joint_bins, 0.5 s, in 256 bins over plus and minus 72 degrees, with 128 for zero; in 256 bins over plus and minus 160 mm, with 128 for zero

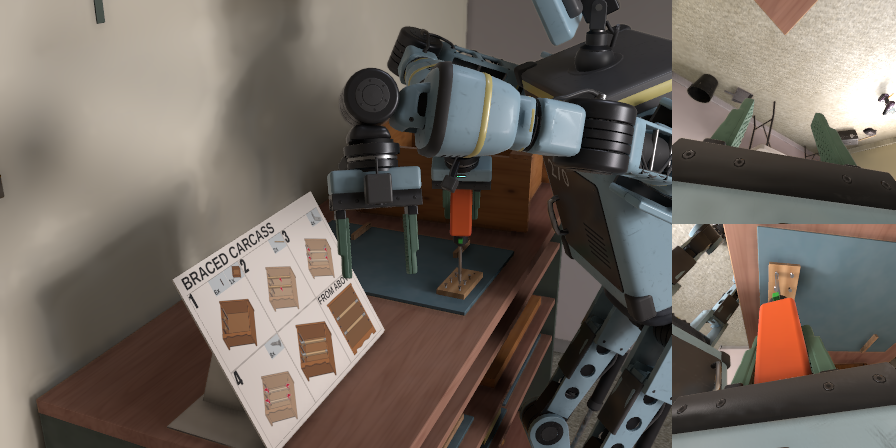R joints 130 5 -103 109 -64 91 26, 318 -20 191, -12 -31 -94, 95 -32 -1, 42. L joints 136 41 -112 50 -94 102 -90, 591 522 337, 1 36 -93, -100 4 0, 70. Torso joints 464. Base. Camera 769 1419 750, -13 -92 -36, -99 15 -2

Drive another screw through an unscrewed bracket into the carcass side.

127 128 127 129 127 127 129 74 128 128 128 128 128 128 128 162 128 128 128 128
